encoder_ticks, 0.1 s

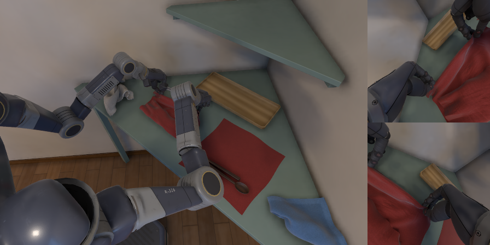R joints 13 56 -68 66 28 -63 39, 625 -23 43, 0 0 -100, 98 20 0, 0, tips 15 36 125, 25 49 125, 5 50 125, -10 43 56, -22 42 51. L joints 16 33 -25 79 16 -72 -3, 604 171 42, 0 0 -100, -98 22 0, 0, tips 16 -44 124, 24 -49 125, 7 -46 124, -10 -43 56, -22 -42 51. Torso joints 553. Base. Camera 158 -403 776, 42 42 -81, 66 -75 -5
2196,2690,1271,2803,2371,1327,2488,0,15,36,125,25,49,125,5,50,125,-10,43,56,-22,42,51,2234,2427,1767,2948,2229,1227,2013,0,16,-44,124,24,-49,125,7,-46,124,-10,-43,56,-22,-42,51,553,0,0,2048

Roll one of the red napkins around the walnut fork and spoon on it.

2196,2690,1271,2803,2371,1328,2488,0,18,58,116,21,39,120,5,41,120,-10,44,55,-21,41,51,2234,2418,1765,2957,2223,1234,2014,11,15,-27,125,24,-65,126,7,-63,126,-10,-41,64,-21,-40,55,553,0,0,2048
